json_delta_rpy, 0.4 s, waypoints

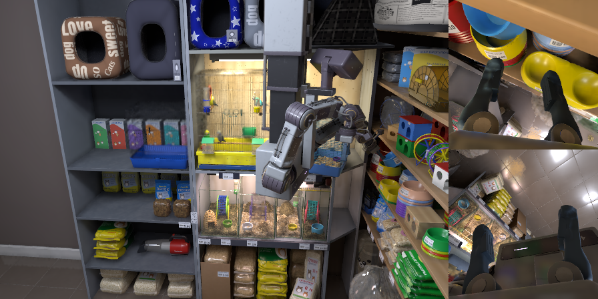R 254 17 358, 0 0 -100, 0 -100 0, 72. L 358 529 204, 51 54 -66, 55 -80 -23, 42. Base. Camera 451 -1454 894, -43 84 -34, 89 45 -2

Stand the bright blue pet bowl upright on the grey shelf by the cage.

{"left": {"position": {"x": 22.0, "y": 35.7, "z": -25.2}, "rotation": {"roll": 13.1, "pitch": -18.2, "yaw": -2.9}}, "base": {"forward": 0.0, "left": -0.1, "turn_left": 0.0}}
